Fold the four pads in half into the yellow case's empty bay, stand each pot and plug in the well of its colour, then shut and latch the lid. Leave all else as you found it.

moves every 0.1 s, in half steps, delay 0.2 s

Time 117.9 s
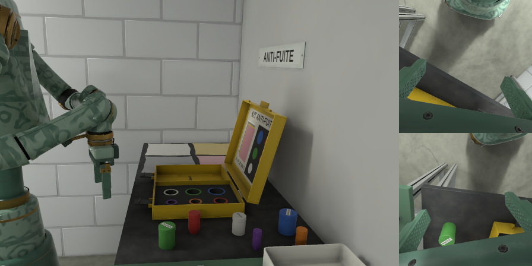C513 R439586449500600500454500589110e382552409 L411586518501600500453500588110e366540574

hold
R507488502499502498500 L505486509500502500500
R517468507501504496500 L511464522501504498500
R527452513503508495500 L519446534501508498500
R532444515504508493500 L522436539501508498500
R536438514504508493500 L524430545501510496500
R538432515504510493500 L525424549503510495500e521452540
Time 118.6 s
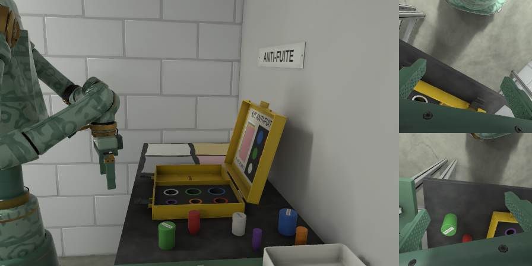C513 R443578451504600501458500591110e388551407 L414577523502600501457500590110e368536578

R539430517503512491500 L527420548503510497500e522446537
R541430517503510491500 L527420548503510497500e520442538
R539432517503510491500 L527422548501510496500e516442537
R536436516504510493500 L524428545501510496500e512446534
R531442513504508493500 L521436540503508497500e510452526
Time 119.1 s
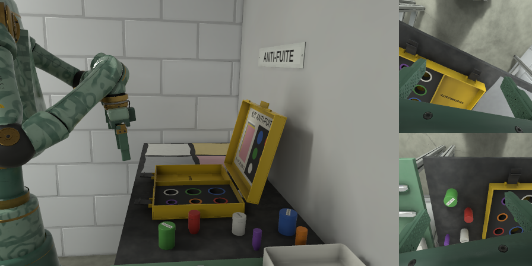C513 R453560456513599503466501594110e408543403 L421556536507600502466500594110e374522589

R529448512505506494500 L519444534503508497500
R519464509503504495500 L514460525
R507486504 L505482511500502500500
hold
L498500499
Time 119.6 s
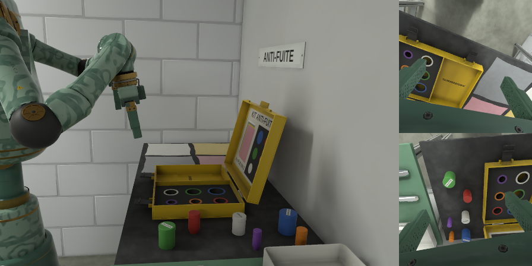C513 R460547459519598505473501596110e423532401 L425542545510599503472500596110e376510596

hold
R500502500 L498504501e501494504
R500510500e503508497 L500512500e505480515
R498522501e503518497 L500522500e506474521
R500532500e503532497 L500532500e508482520
R500542500e502542499 L500540500e507494517
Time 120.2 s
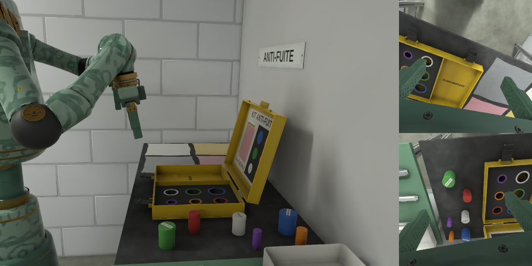C513 R460548459518598505472500596110e423533401 L425543545510599503473500596110e376508598

R500550500501500502500e498548501 L500548500e507504515
R500554500e492552502 L501552502e505512511
R500548500e496548501 L501546502e505516509
R498540501e502542499 L498540501e506518506
R498538499e504540499 L498540499e506520506
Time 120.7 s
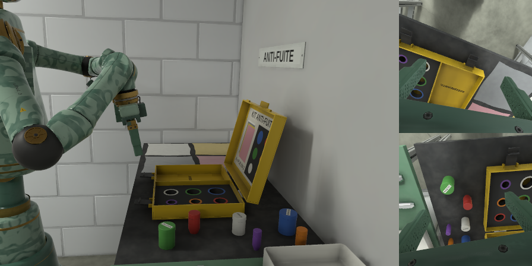C513 R461560459518598505472500596110e423545401 L425555545510599503473500596110e378507602

R499542498e502542499 L499542498e508522506
R500540500e506538498 L500538500e508524506
R500538500e506538498 L500538500e508524506
R500540500e504540499 L500540500e508524506
R500542500e502542499 L500542500e508524506
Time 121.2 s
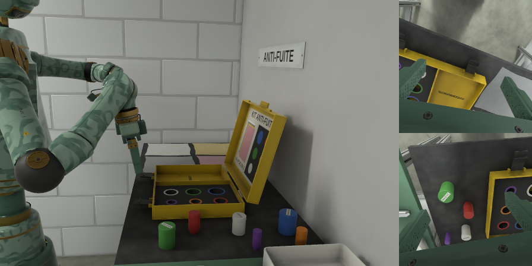C513 R461573459518598505472500596110e424558401 L425568545510599503473500596110e381514604

R500542500e504542499 L498542501e508524506
R498542501e504542499 L498542501e510524505
R498542501e504542499 L500542500e510524505
R498540501e504540499 L500540500e511522503
R499538498e504540499 L500538500e511520503
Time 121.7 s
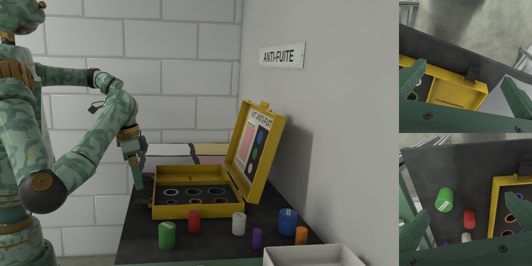C513 R461584459518598505472500596110e424568401 L425579545510599503473500596110e383520606

R499538498e506540498 L498538501e511518503
R500536500e510536497 L498534499e511516503
R500528500e513530494 L499526498e511510503
R500516500e510520497 L500516500e508498500
R498506499e504508499 Le504488499
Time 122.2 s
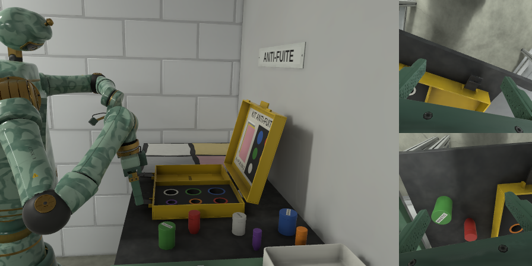C513 R461595459518598505472500596110e425579400 L425590545510599503473500596110e386525607

L498500499
hold
hold
hold
hold
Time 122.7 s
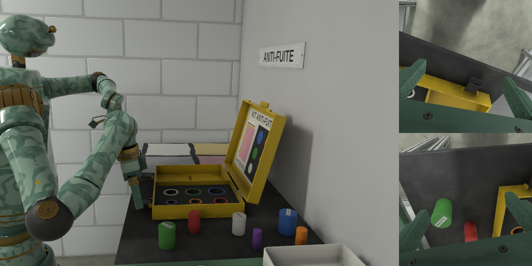C513 R460597459518598505472500596110e427581399 L425592545510599503473500596110e387524606

R500500500499500498500
R506500500499498496500
R512500498498496492500
R518498499495492489500
R527498498491488486500
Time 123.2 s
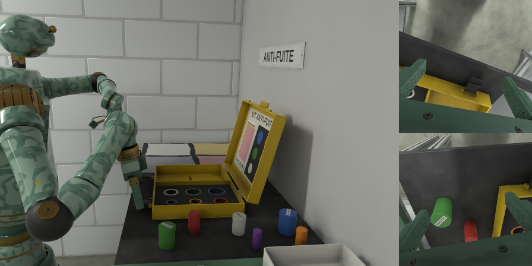C513 R461597459520598505471501596110e427581400 L425592545510599503473500596110e387524607

R533498498490486482500e508492498
R539494498489484478500e507490496
R546492500489480476500e506492498
R551488503485476473500e506494500
R554484506484472467500e506494500
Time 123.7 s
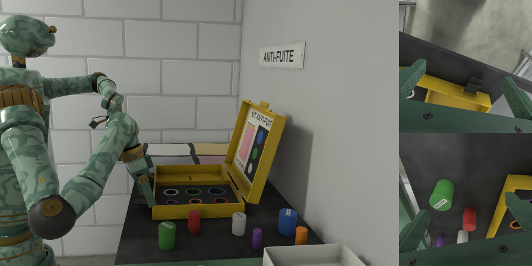C513 R471596459535594500461515591110e429579399 L425592545510599503473500596110e387524606

R559480509481470464500e508492498
R563474514478468463500e510490499
R563468520478464461500e508490500
R559464530477460459500e508490498
R555460537476458455500e509488495
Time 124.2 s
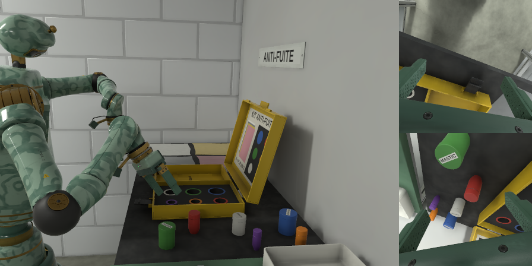C513 R485592461560580498448541575110e431577399 L425592545510599503473500596110e387524606

R552454547473454452500e509488495
R544452555471452452500e508486498
R533450565470450451500e507484496
R521454575468446449500e508484493
R506458582466442450500e508484493
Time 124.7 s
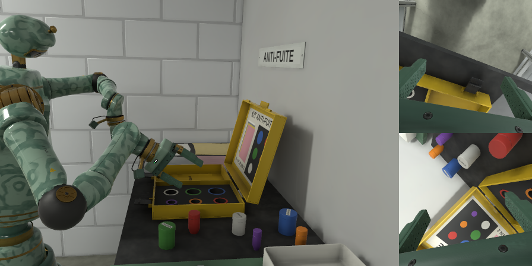C513 R500581472586550511450578538110e434574399 L425592545510599503473500596110e387524607

R491462586466440450500e508482491
R479462588464440444500e508478491
R471456589460440437500e511478495
R467446583454440424500e513476496
R468434575447444408500
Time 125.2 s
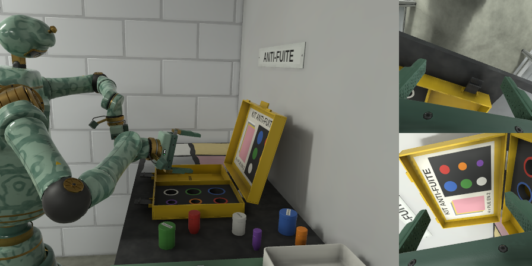C513 R500568497585513552494599486110e438568398 L425592545510599503473500596110e387524606

R469428568440450393500
R464434559434456382500
R459454550433460376500
R459480542433462378500
R461508531434462386500
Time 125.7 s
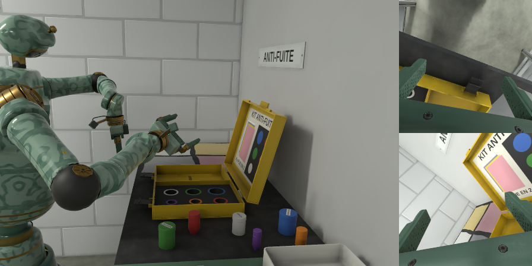C513 R492553514553487584576551460110e442562399 L425592545510599503473500596110e387524607

R458530519438460400500e514478506
R451548511442456420500e512480507
R446558500446452441500e513480509
R443564490447452458500e512482507
R445566477450454465500e513480509
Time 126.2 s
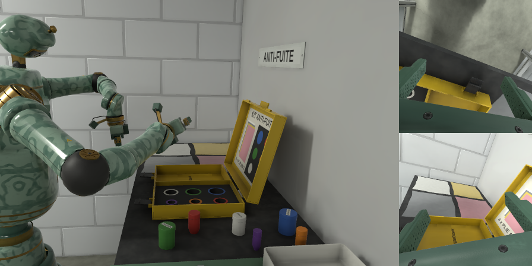C513 R480556521511509599584445495110e447555400 L425592545510599503473500596110e387524607

R454564466451458469500e513480509
R463562455451460471500
R475558445452462473500
R485550438453462475500
R495542435454466474500
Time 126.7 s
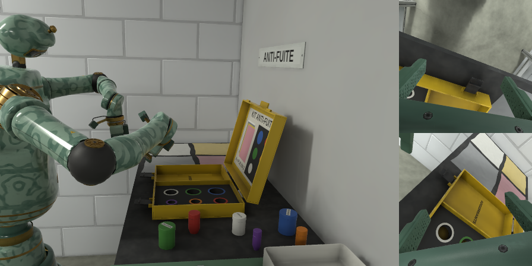C513 R468574514484554583550432554110e450550402 L425592545510599503473500596110e387524607

R505536434457468476500
R510528432459470477500
R515522433461474476500
R520514435462476478500e506490506
R522508441465478481500e507494508
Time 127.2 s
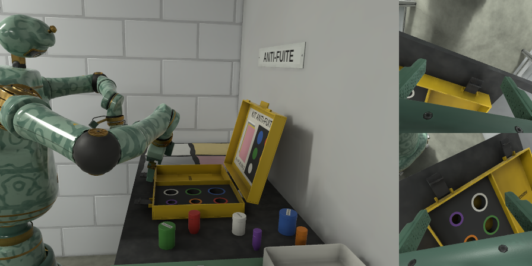C513 R467586496480586548513454588110e452545403 L425592545510599503473500596110e387524607

R523504447469480482500
R523500451472482484500
R522496456475486487500
R520494463479488487500
R518494469483490491500
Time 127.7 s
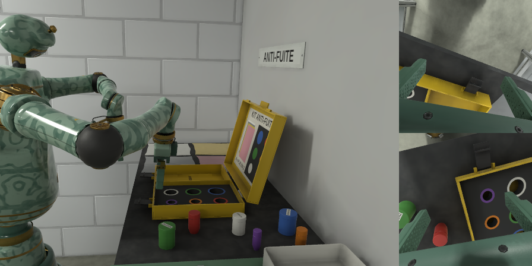C513 R474588480491598516488483598110e453542404 L425592545510599503473500596110e387524607

R513494475487492491500
R509496483490494495500
R507496488493496496500
hold
hold
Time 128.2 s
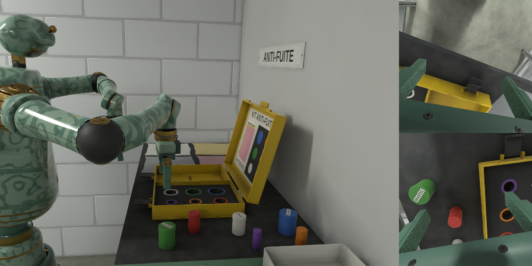C513 R478587472499600502478498598110e454540405 L425592545510599503473500596110e387524607

hold
hold
hold
R498498501
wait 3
B501501500
B503504499
B506507499
B508510498
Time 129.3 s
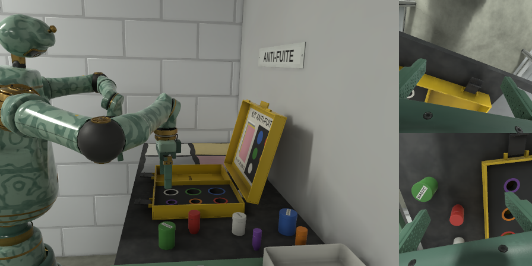C513 R479587472500600500477500597110e454539405 L425592545510599503473500596110e387524607

B511513497
B513515497
B515517497
B517520496
B519523496
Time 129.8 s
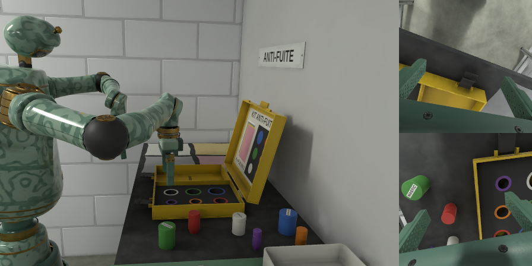C513 R481587480500600500478500598110e455539414 L428592553510599503474500596110e390524616

B521525496
B523527495
B524528494
B525529494
B526531494
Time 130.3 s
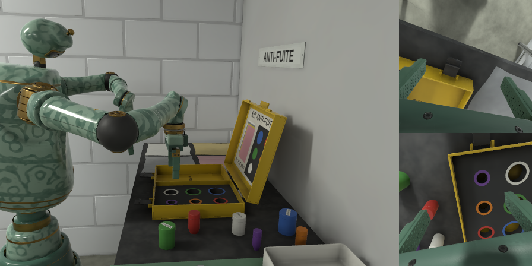C513 R484587494500600500480500598110e458539430 L433592569510599503475500597110e397524633

B527532494
B527532494
B527532494
B528533494
B527533494
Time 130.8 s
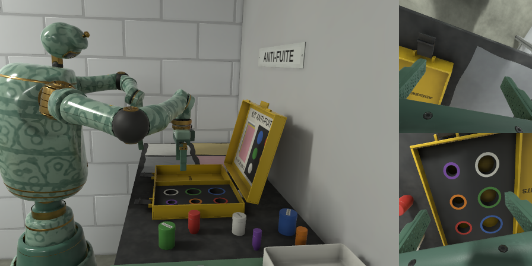C513 R489587513500600500482500598110e461539449 L439592589510599502478500597110e405524654

B527532494
B527531494
B525530494
B524528495
B523527495
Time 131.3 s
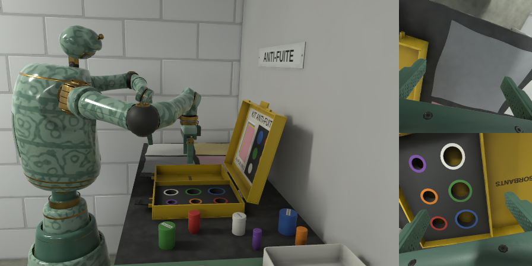C513 R495587532500600500485500599110e465539469 L447592609510599502480500598110e414524675

B522526495
B520523496
B518521496
B516519496
B513516497
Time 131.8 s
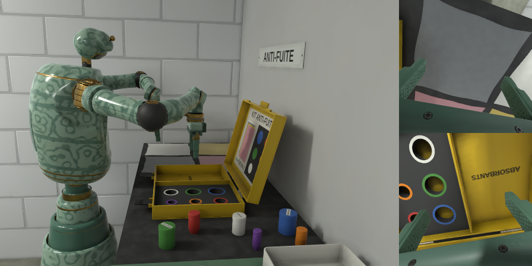C513 R500587548500600500486500599110e469539484 L453592625510599502482500598110e421524691

B511513498
B509511498
B507508498
B504505499
hold
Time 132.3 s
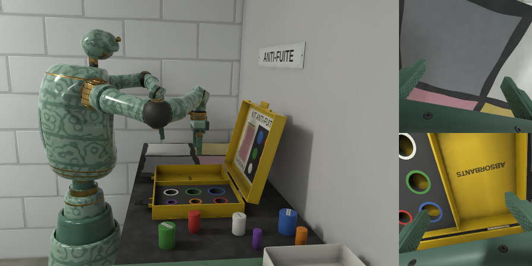C513 R502587555500600500487500599110e470539491 L456592633510599502483500598110e424524698

hold
hold
hold
hold
R497500526500500500495 L489504493501500502492
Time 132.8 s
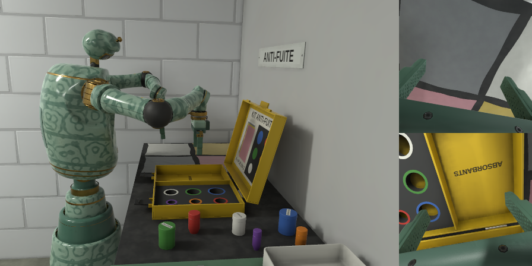C513 R502587556500600500488500599110e471539492 L457592635510599502483500599110e425524700

R496500554500500500489 L481510487499502502484
R496500568 L479514486499502502500
R494502569500500500494 L477514486499502504490
R492504569 L476516482499502504500
R491506574501500498493 L476518482499502504489
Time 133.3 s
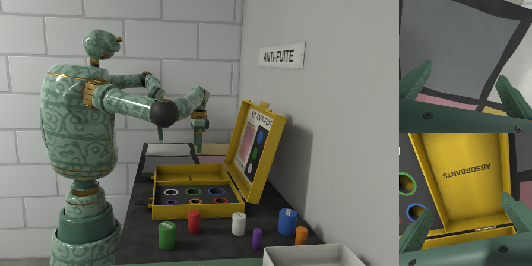C513 R502587568499600500488500599093e477540502 L453594632508600501484500599084e426525698

R491508578 L476520484499502504500
R487510581500500500492 L478522484499502504488
R484512584 L478524484499502504500
R484514584501498498491e517514576 L481526487499502504489
R482516585e513518576 L484528490499502504500
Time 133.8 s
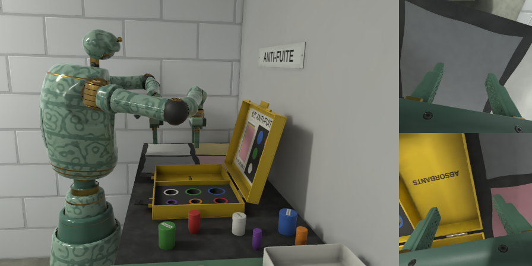C513 R499590589499600499488500599078e484541521 L447600627504600501486500599061e428529695

R478518584502500499493e508518579 L489528491499502504500
R474524585 L494530494499502502500
R473532588502500499493 L497530497
R473542584 L495532497
R474548573501500498495 L497530497500500500500
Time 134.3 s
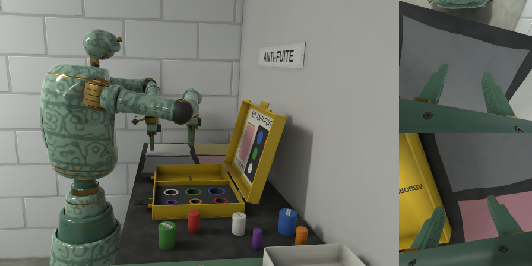C513 R493595610500600500488500599062e486545539 L444607625500600500487500599050e429534693

R479552553 L499530496
R485552534 L498530499
R491556517 L498528499
R494558508 L499526498e496528499
R495560504 L499526498
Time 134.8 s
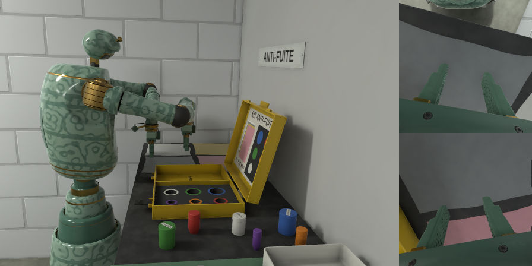C513 R487608627500600500488500599050e482552556 L444616624500600500487500599050e430541692

R496558501 L498524501
R496536499 L498514499
hold
hold
hold
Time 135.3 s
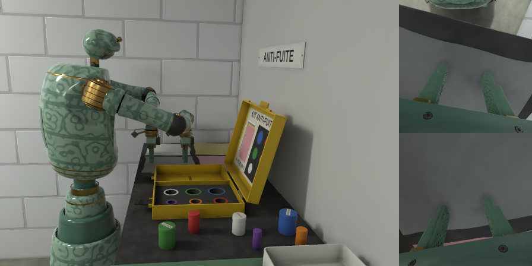C513 R486622629500600500488500599050e479561557 L444622624500600500487500599050e429546692

R500500500
R500502500 L500502500
R498504501 L500504500
R498506499 L498504501
R499506498 L498504501
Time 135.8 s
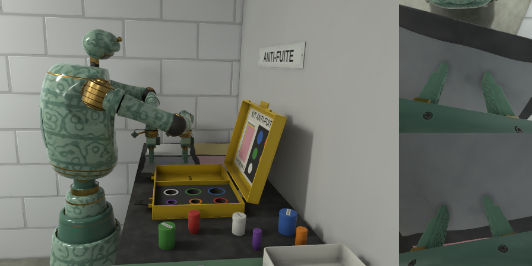C513 R486623629500600500488500599050e479561557 L444623624500600500487500599050e429546692

R500504500 L500504500
R500504500 L500504500
R500504500 L500504500
R500504500 L499504498
R498506501 L499504498
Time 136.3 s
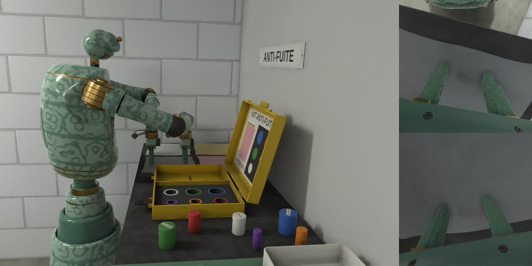C513 R486625628500600500488500599050e478562557 L444624624500600500487500599050e429548691

R498506499 L498504501
R499504498 L498506501
R500504500
L500502500
hold
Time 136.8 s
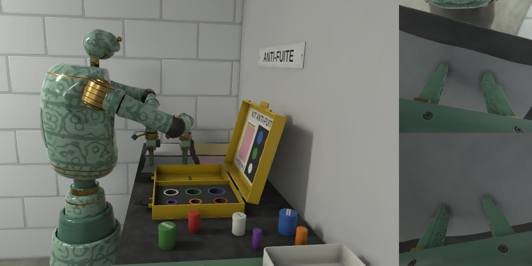C513 R486626628500600500488500599050e478563557 L444626624500600500487500599050e428548691

L500500500
R500502500498500501500
hold
hold
hold
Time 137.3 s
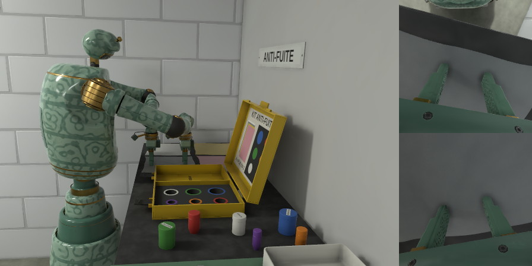C513 R486626628500600500488500599050e478563557 L444626624500600500487500599050e428549691

R500504500 L500500500
L500504500
L500506500
L500506500
R500506500
hold
hold
L500504500
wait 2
R500504500500500500496 L500504500500500500495
hold
R499504498498500499497
R499506498
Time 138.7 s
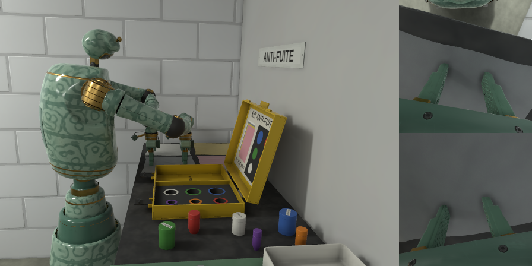C513 R486626629500600501488499599046e478563557 L444626624500600500487500599045e428549691

R499506498498500501497 L500504500500500500495
hold
L498506501500500500497
hold
R501506496500500500495 L500504500500500500497
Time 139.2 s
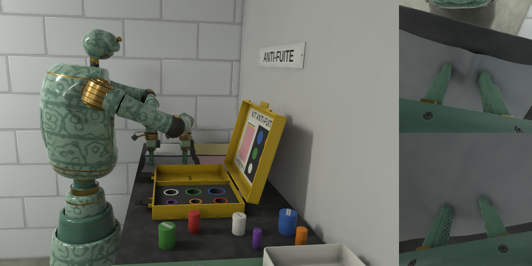C513 R486626629500600500488500599040e478563558 L444626624500600500487500599041e428549691

hold
R501506496498500499497 L500504500501500502497
R501506498498500499490
R499506498498500501497 L500506500500500500497
hold
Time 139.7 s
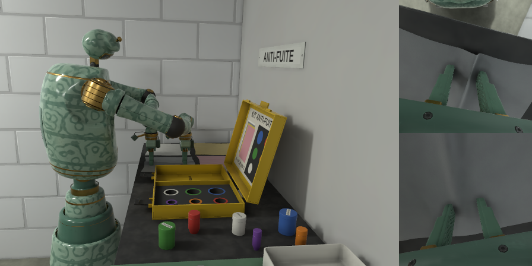C513 R486626629500600501488499599033e478563557 L444626624500600500487500599034e429549691

L498504501500500500497
hold
R500504500499498498495 L499506502500500500496
hold
R499506498498500501500
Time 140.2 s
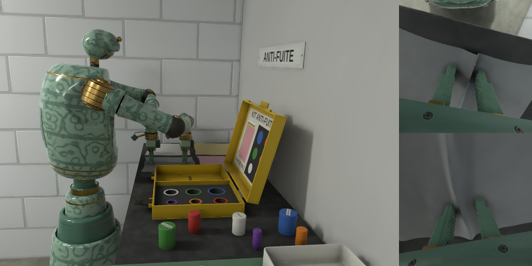C513 R486626629500600500488500599030e478563557 L444626624500600500488500599025e428549691

L500504500
R499506498498500501495 L500504500501500502495
hold
R501504498500500500497 L499506502500500500500
hold
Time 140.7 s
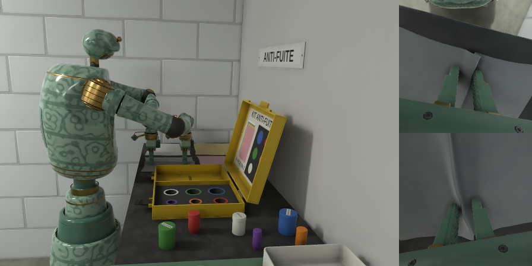C513 R486626629500600500488500599021e478563558 L444626624500600500488500599021e429549691

R501506498498500499497 L499504502500500500495
hold
L500506500500500500497
R501506498500500500500
R501506498500500500495 L500504500501500502497
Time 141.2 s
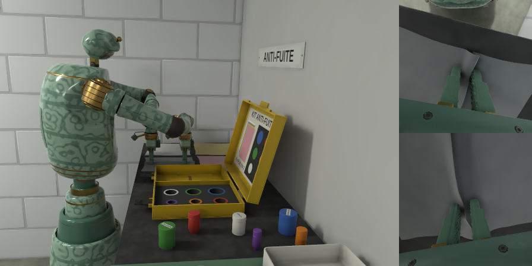C513 R486626629500600500488500599015e478563558 L444626624500600500488500599016e428549691

hold
L500506500500500500500
hold
R501506498498500501497 L500504500500500500496
R501506498498500501504
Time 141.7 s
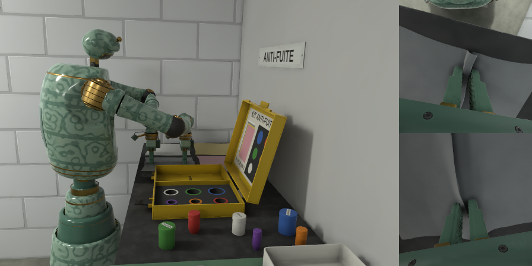C513 R486626629500600501488499599011e478563557 L444626624500600500488500599012e428549691

hold
L500506500
R499504498499500498490 L500506500500500500495
hold
R500506500 L498504501
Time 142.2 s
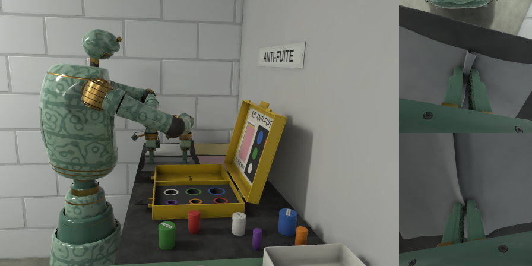C513 R486626628500600500488500599002e478563558 L444626624500600500488500599009e428549691

hold
hold
L500506500
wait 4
R500488500 L500488500
R500472500 L500472500
R500460500 L500460500
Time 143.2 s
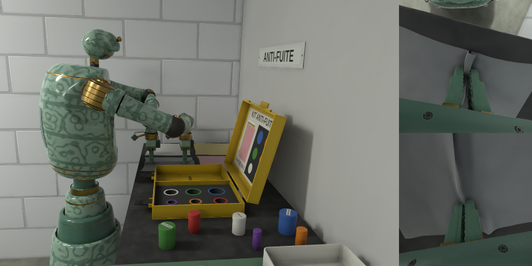C513 R486625628500600500488500599002e478563557 L444625624500600500488500599009e429548691

R499456498 L500456500
R500450500 L499452498
R500448500 L501448498
R501444498 L502444499
R501442498 L502442499
